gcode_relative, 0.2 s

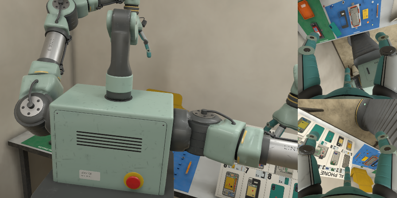R 150 -480 293, 5 10 -99, 27 96 11, 142, tips 0 -82 147, 71 41 147, -71 41 147. L 464 40 495, 0 1 -100, 0 -100 -1, 142, tips 0 82 147, 71 -41 147, -71 -41 147. Base. Camera -563 -121 666, 94 6 -33, 9 -99 7

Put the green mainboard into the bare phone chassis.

T1 G91 G1 X0.1 Y0.3 Z0.1 A0.1 B0.0 C0.0 S142.1
T2 G91 G1 X0.3 Y0.6 Z-0.1
M100 (base) 7.9 29.6 1.1
